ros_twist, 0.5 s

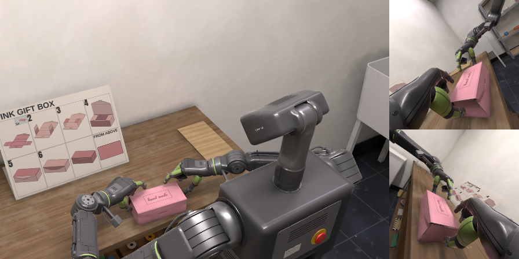R 467 22 62, 28 50 -82, 43 70 58, 45, tips 15 6 124, 15 88 125, 6 44 74, -10 40 66, -21 39 60. L 481 165 66, 18 -55 -82, -27 77 -58, 47, tips 15 -5 124, 15 -89 125, 6 -43 74, -10 -41 66, -22 -39 60. Base. Camera -503 637 1166, 66 -46 -60, -54 -84 5

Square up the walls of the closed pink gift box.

right_twist: {linear: {x: -0.005, y: 0.012, z: -0.007}, angular: {x: -0.22, y: 0.13, z: -0.02}}
right_gripper: {position: 0.045}
right_thumb: {thumb_x: 0.000, thumb_y: 0.000, thumb_z: 0.000}
right_index: {index_x: 0.000, index_y: 0.000, index_z: 0.000}
right_middle: {middle_x: 0.000, middle_y: 0.000, middle_z: 0.000}
right_ring: {ring_x: 0.000, ring_y: 0.000, ring_z: 0.000}
right_little: {little_x: 0.000, little_y: 0.000, little_z: 0.000}
left_twist: {linear: {x: -0.002, y: -0.002, z: 0.005}, angular: {x: 0.00, y: -0.02, z: -0.02}}
left_gripper: {position: 0.047}
left_thumb: {thumb_x: 0.000, thumb_y: 0.000, thumb_z: 0.000}
left_index: {index_x: 0.000, index_y: 0.000, index_z: 0.000}
left_middle: {middle_x: 0.000, middle_y: 0.000, middle_z: 0.000}
left_ring: {ring_x: 0.000, ring_y: 0.000, ring_z: 0.000}
left_little: {little_x: 0.000, little_y: 0.000, little_z: 0.000}
cmd_vel: {linear: {x: 0.000, y: 0.000}, angular: {z: 0.000}}
